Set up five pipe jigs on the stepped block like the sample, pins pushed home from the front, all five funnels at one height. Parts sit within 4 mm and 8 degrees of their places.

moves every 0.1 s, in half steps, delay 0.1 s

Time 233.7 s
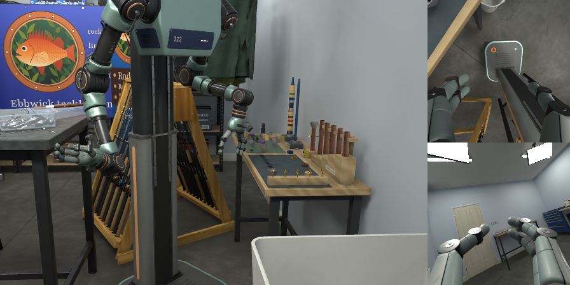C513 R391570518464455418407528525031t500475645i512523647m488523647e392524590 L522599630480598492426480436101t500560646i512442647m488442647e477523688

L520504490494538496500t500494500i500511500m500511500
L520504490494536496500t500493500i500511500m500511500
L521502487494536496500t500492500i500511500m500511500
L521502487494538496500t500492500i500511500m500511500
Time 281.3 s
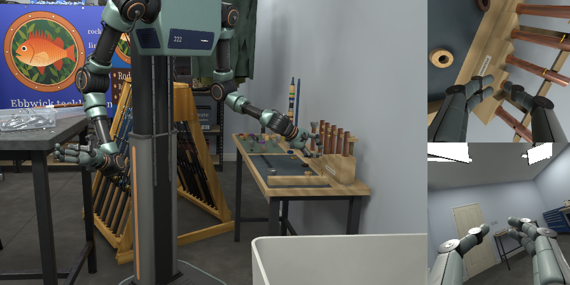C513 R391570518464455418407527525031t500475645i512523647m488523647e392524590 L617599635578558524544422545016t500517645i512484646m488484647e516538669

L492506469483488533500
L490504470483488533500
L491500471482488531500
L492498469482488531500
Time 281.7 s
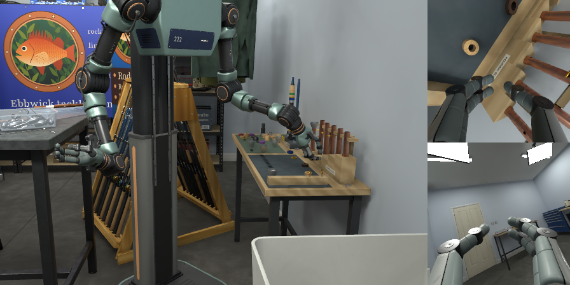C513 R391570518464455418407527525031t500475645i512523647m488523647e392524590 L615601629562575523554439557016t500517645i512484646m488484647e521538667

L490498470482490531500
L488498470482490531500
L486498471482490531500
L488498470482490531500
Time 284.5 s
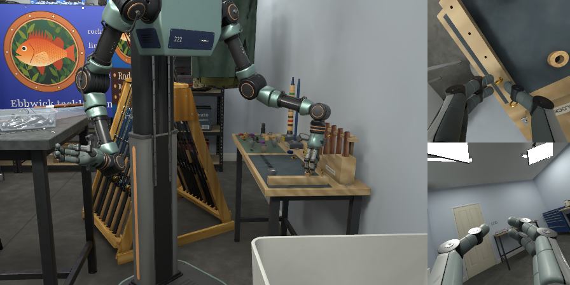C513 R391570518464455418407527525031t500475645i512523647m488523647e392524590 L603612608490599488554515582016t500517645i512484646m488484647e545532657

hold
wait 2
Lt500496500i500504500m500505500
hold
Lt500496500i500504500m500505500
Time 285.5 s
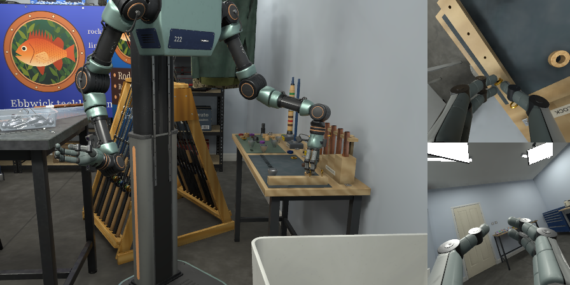C513 R391570518464455418407527525031t500475645i512523647m488523647e392524590 L603612608490599489555515582003t500511645i512490646m488491647e545532657

Lt500496500i500505500m500504500
L498496501t500498500i500502500m500501500
L498490501t500497499i500503499m500504499
L498476501t500493497i500506497m500507497
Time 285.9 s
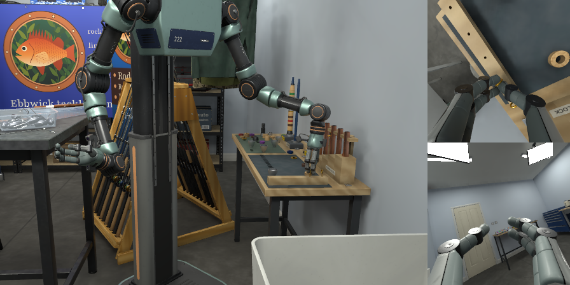C513 R391570518464455418407527525031t500475645i512523647m488523647e392524590 L603611608490599489555515582000t500507645i512494646m488495647e545532657

L500458500t500490495i500508496m500509496
L501452504500500496500
L504454509504500488500i500505498
L506466515509500479500
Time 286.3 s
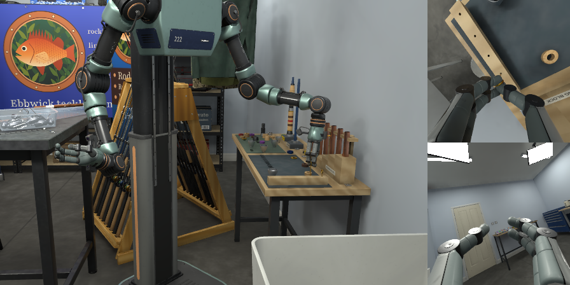C513 R391570518464455418407527525031t500475645i512523647m488523647e392524590 L604603608493599489556513582000t500504644i512498645m488497646e545532660

L507480517510500470500t500493497
L507486517510500466500
L507488519509500464500
L509492518509500462500
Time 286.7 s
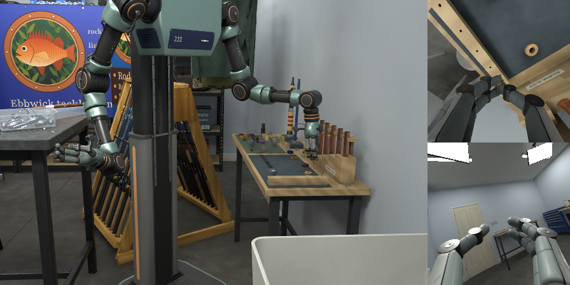C513 R391570518464455418407527525031t500475645i512523647m488523647e392524590 L606599612515599496556494582000t500504644i512498645m488497646e538534665

L507494517509502462500m500507497
L507494517509502462500
L507496517507500463500
L507498517507500463500
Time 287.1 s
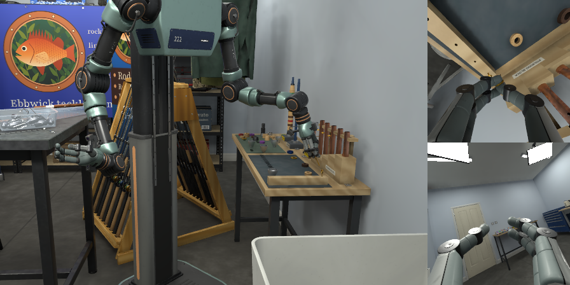C513 R391570518464455418407527525031t500475645i512523647m488523647e392524590 L609597616546589502551471581000t500504644i512498645m488498646e524537668

L507496517507502463500
L505494517507504463500
L505492517509504462500
L503490518507504463500
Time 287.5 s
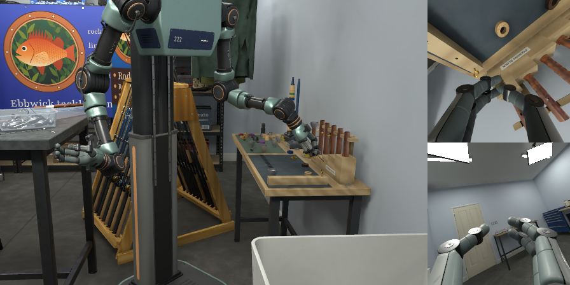C513 R391570518464455418407527525031t500475645i512523647m488523647e392524590 L610596620566575505544456578000t500504644i512498645m488498646e516538670

L502486516507504463500
L501484519507504463500
L502482521507506463500
L503480523509508462500
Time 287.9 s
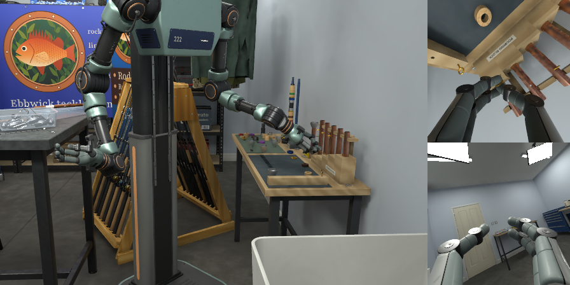C513 R391570518464455418407527525031t500475645i512523647m488523647e392524590 L611592624585553506532441575000t500504644i512498645m488498646e507537671

L501478523509508462500
L501476523507508465500
L503476523507510465500
L509478518507510469500
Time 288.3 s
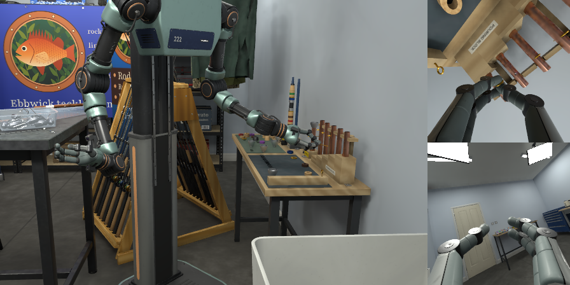C513 R391570518464455418407528525031t500475645i512523647m488523647e392524590 L612586629597525501517429568000t500504644i512498645m488498646e503536675

L519484510504508477500
L526490505503506486500
L527494502
L520498501
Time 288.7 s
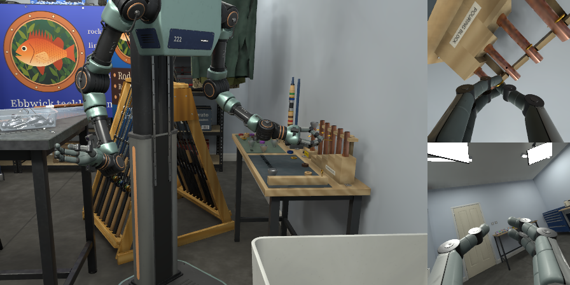C513 R391570518464455418407528525031t500475645i512523647m488523647e392524590 L616584631599514497512426566000t500504644i512498645m488498646e506536677

hold
hold
hold
hold
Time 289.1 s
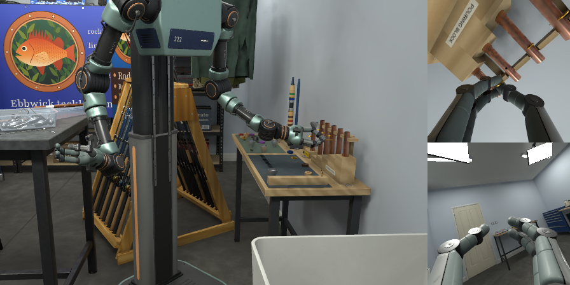C513 R391570518464455418407527525031t500475645i512523647m488523647e392524590 L618584631599514497512426566000t500504644i512498645m488498646e508536676

L500498500
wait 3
L503500503499496498500
L509500507499492496500
L515500511500488496500
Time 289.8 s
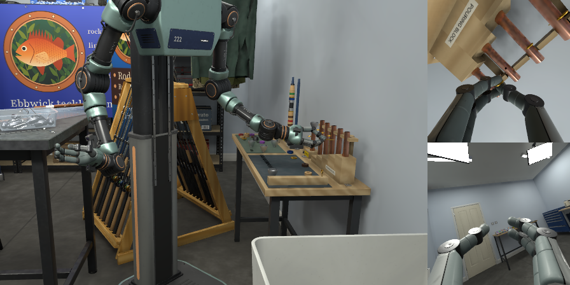C513 R391570518464455418407528525031t500475645i512523647m488523647e392524590 L618584631599513498511426566000t500504644i512498645m488498646e508536676

L518500512501488497500
L518500508499492498500
L517500504499496498500
L512498502
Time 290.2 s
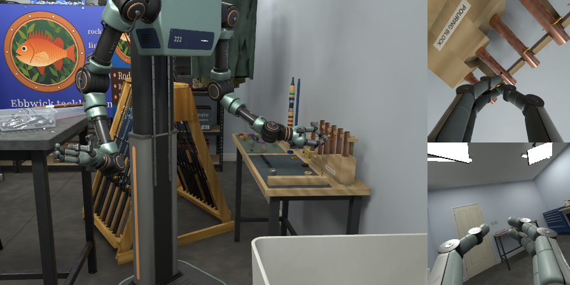C513 R391570518464455418407527525031t500475645i512523647m488523647e392524590 L622584633599511506504426567000t500504644i512498645m488498646e511537673

L507498501
hold
hold
hold
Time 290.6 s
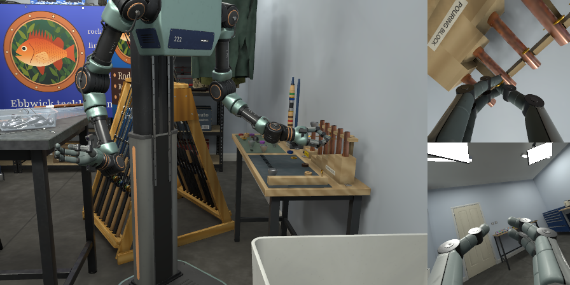C513 R391570518464455418407527525031t500475645i512523647m488523647e392524590 L624584634599510506503426567000t500504644i512498645m488498646e513537673

L504500500
L509500501
L517498500
L522498502
L527498502
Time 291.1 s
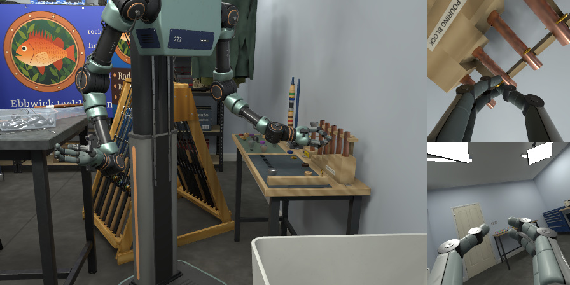C513 R391570518464455418407528525031t500475645i512523647m488523647e392524590 L626584634599510506503426567000t500504644i512498645m488498646e515537672

L524500501
L518500502
L511498500
L504498500
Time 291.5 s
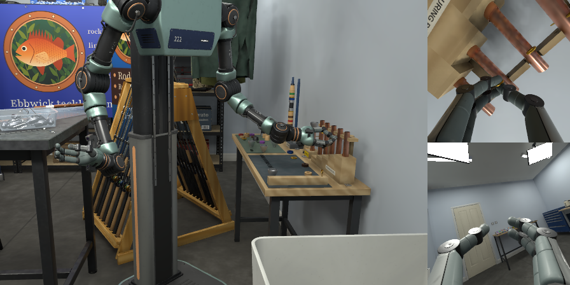C513 R391570518464455418407527525031t500475645i512523647m488523647e392524590 L631584634599510506503426567000t500504644i512498645m488498646e519537671

hold
hold
hold
Lt500496498i500502499m500504498
Lt500499500i500501500m500501500
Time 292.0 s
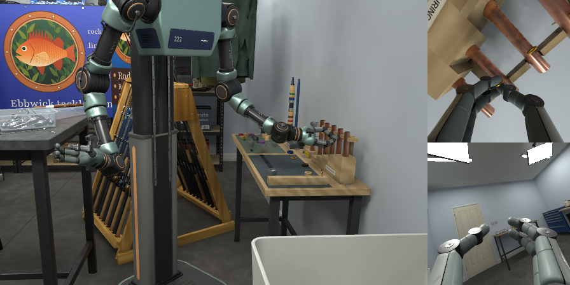C513 R391570518464455418407527525031t500475645i512523647m488523647e392524590 L632584634599510506503426567000t500504644i512498645m488498646e519537671

Lt500502500i500498500m500498500
Lt500503500i500497500m500497500
Lt500504500i500496500m500496500
Lt500508500i500491500m500490500
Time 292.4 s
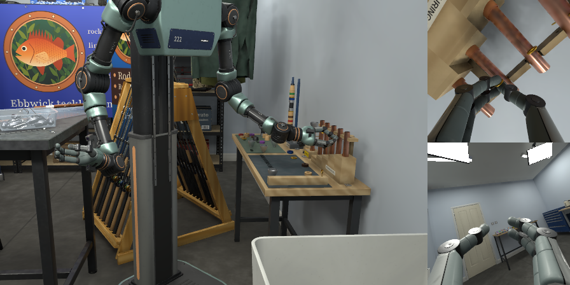C513 R391570518464455418407527525031t500475645i512523647m488523647e392524590 L632584634599510506503426567000t500506644i512496645m488495646e519537671

Lt500509501i500490501m500489500
Lt500508501i500491501
Lt500505501i500494501
hold
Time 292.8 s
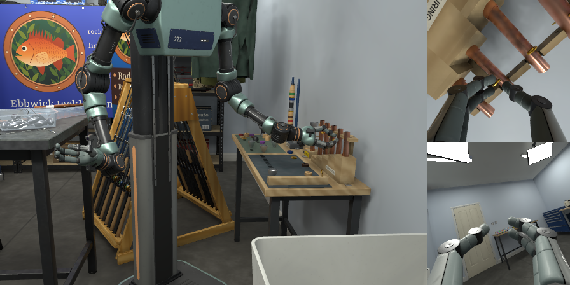C513 R391570518464455418407527525031t500475645i512523647m488523647e392524590 L632584634599510506503426567014t500516645i512485646m488485646e519537671

L496498500504500500500t500502500
L488500498515500500500
L480502497524500501500t500501500
L475502497531500503500
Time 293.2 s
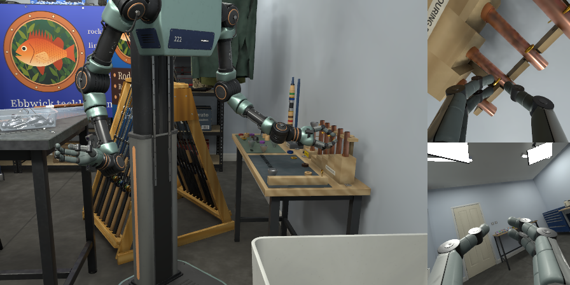C513 R391570518464455418407527525031t500475645i512523647m488523647e392524590 L630585634599510507504421561016t500517645i512484646m488484646e518537671

L477506496538500502500
L486514497538500502500
L492518497538500502500
L494520496538500502500
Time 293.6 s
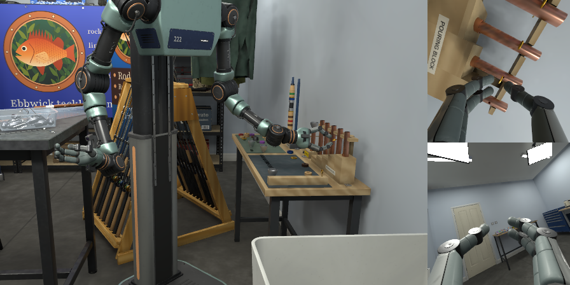C513 R391570518464455418407528525031t500475645i512523647m488523647e392524590 L626587633599509510505406534017t500518645i512484646m488484646e516538668

L495520498536500503500
L497518499531500503500
L504510500522500502500
L511502506
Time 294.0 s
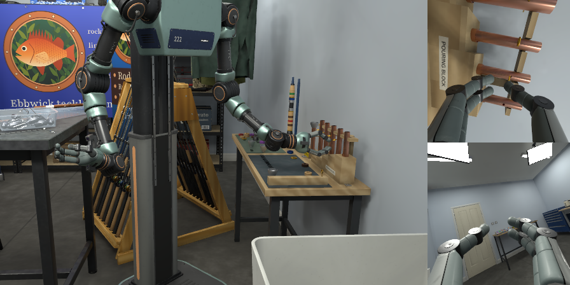C513 R391570518464455418407527525031t500475645i512523647m488523647e392524590 L625591633599508512507401511017t500518645i512484646m488484646e517539664

L514498509
L512496508
L508496503
hold
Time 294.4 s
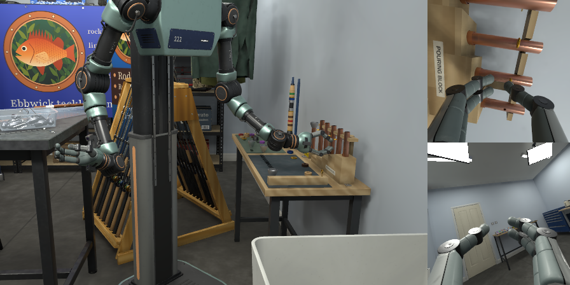C513 R391570518464455418407527525031t500475645i512523647m488523647e392524590 L628591634599509512507401511017t500518645i512484646m488484646e519538665

L500498500
hold
hold
L489500500
L480500499
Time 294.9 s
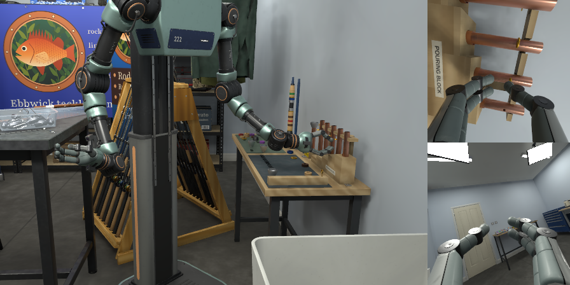C513 R391570518464455418407527525031t500475645i512523647m488523647e392524590 L628591634599509512507401511017t500518645i512484646m488484646e518538665

L474502495497496503500
L475504491493492509500
L484508487490488517500
L494512481485484523500
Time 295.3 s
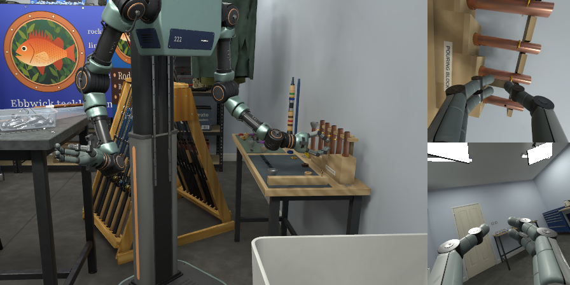C513 R391570518464455418407527525031t500475645i512523647m488523647e392524590 L623591633598512515510401514017t500518645i512484646m488484646e515539665

L503514475483484526500
L504516473483484528500
L502516473483484528500
L501514476481486529500
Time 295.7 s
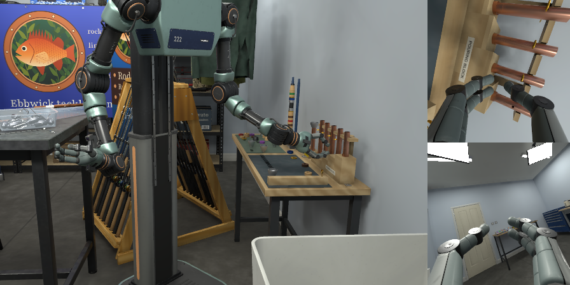C513 R391570518464455418407527525031t500475645i512523647m488523647e392524590 L623595629591533524526407527017t500518645i512484646m488484646e516539660

L502512478481486529500
L501510480484486530500
L503508480482486531500
L501508480482488531500
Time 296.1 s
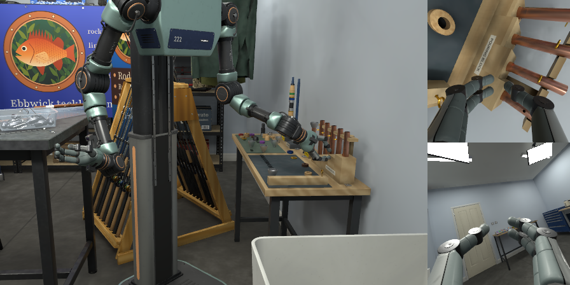C513 R391570518464455418407527525031t500475645i512523647m488523647e392524590 L623599623579555527542420542017t500518645i512484646m488484646e520539656

L501506480482488531500
L500504483482488531500
L500502483482488531500
L498500484482488531500
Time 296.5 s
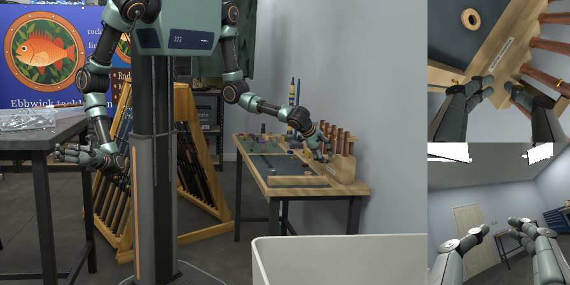C513 R391570518464455418407527525031t500475645i512523647m488523647e392524590 L622601619561575525554437556017t500518645i512484646m488484646e528538654

L498498484482490531500
L497496482482490531500
L495496483482490531500
L493498483480492532500
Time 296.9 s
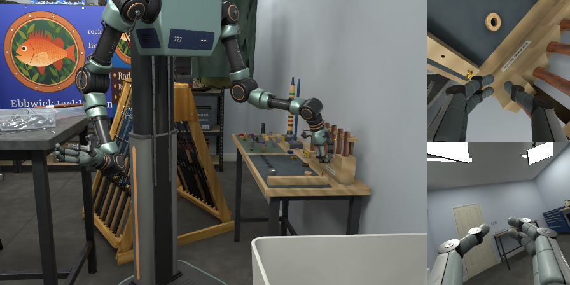C513 R391570518464455418407527525031t500475645i512523647m488523647e392524590 L622601615540590518561459568017t500518645i512484646m488484646e537535653

L492502486480492532500
L491504488480492532500
L489504487480490532500
L487506490480490530500
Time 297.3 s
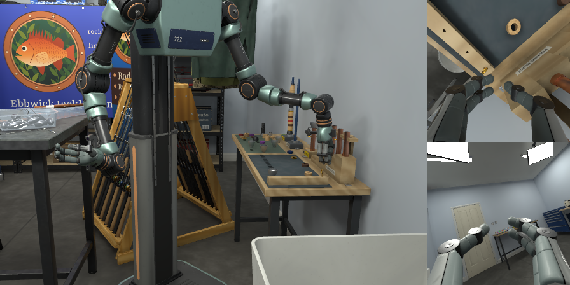C513 R391570518464455418407527525031t500475645i512523647m488523647e392524590 L619602611516598506563485576017t500518645i512484646m488484646e546532653

L488508492481490527500
L488508492483492526500
L491504495487494520500
L494500496491494510500
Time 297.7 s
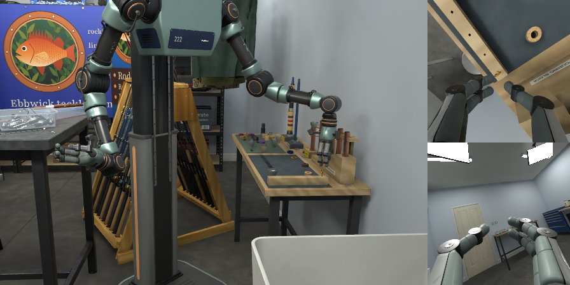C513 R391570518464455418407527525031t500475645i512523647m488523647e392524590 L616604609494600493558509581017t500518645i512484646m488484646e554528653

L496500500495496504500
hold
hold
hold
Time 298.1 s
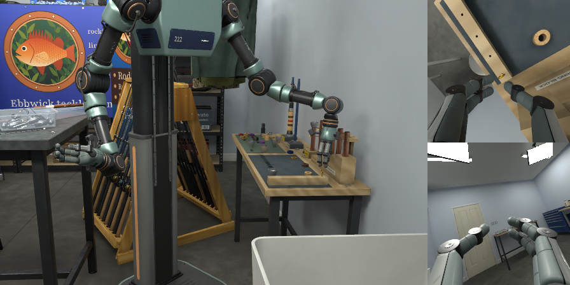C513 R391570518464455418407527525031t500475645i512523647m488523647e392524590 L616604608490599488555516582017t500518645i512484646m488484646e555527653

hold
L498506501
L498516501
L498524501
L501530502
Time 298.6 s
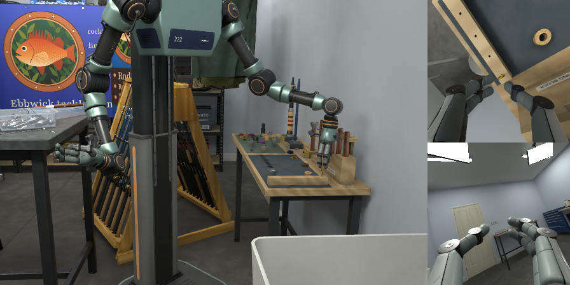C513 R391570518464455418407527525031t500475645i512523647m488523647e392524590 L616606608490599488555515582017t500518645i512484646m488484646e555527653

L499524503
L498514501
hold
hold
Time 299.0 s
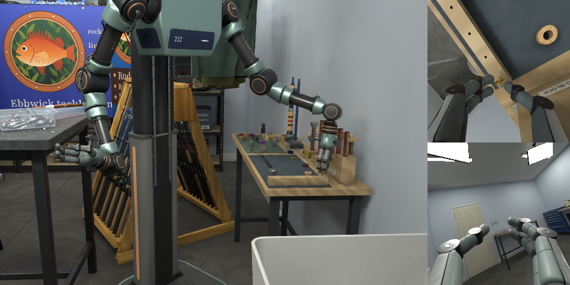C513 R391570518464455418407527525031t500475645i512523647m488523647e392524590 L616612608490599488555516582017t500518645i512484646m488484646e556526650

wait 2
Lt500497500i500503500m500503500
Lt500496500i500504500m500504500
Lt500496500
Lt500496500i500504500m500504500
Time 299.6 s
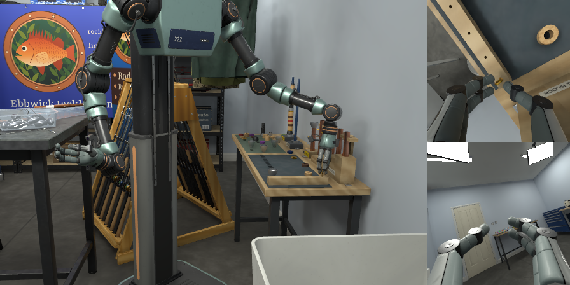C513 R391570518464455418407527525031t500475645i512523647m488523647e392524590 L616612608490599488555515582013t500516645i512486646m488486646e556526650

Lt500496500i500504500m500504500
Lt500496500i500504500m500504500
Lt500496500i500504500m500504500
Lt500496500i500504500m500504500
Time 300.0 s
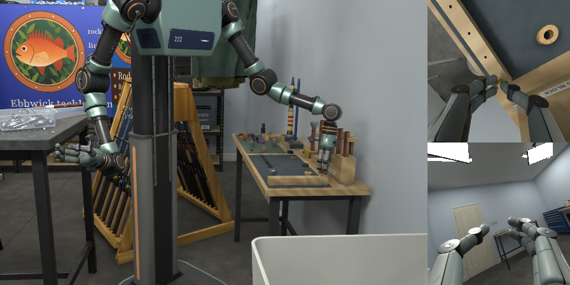C513 R391570518464455418407527525031t500475645i512523647m488523647e392524590 L616612608490599488555515582002t500510645i512491646m488491646e556526650

Lt500496500i500504500m500504500
Lt500501500i500500501m500499500
Lt500496499i500503499m500503499
Lt500492496i500506497m500506497
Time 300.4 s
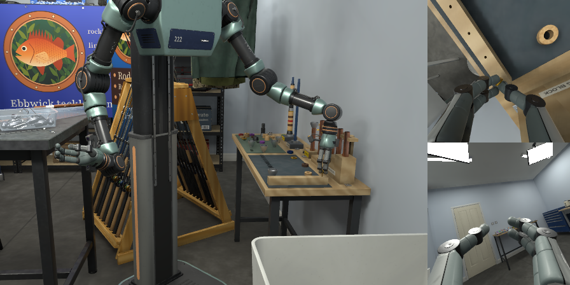C513 R391570518464455418407527525031t500475645i512523647m488523647e392524590 L616612608490599488555515582000t500508645i512493647m488493646e556526650

Lt500489495i500508496m500508497
L498492501
L500484500
L500466500t500494497
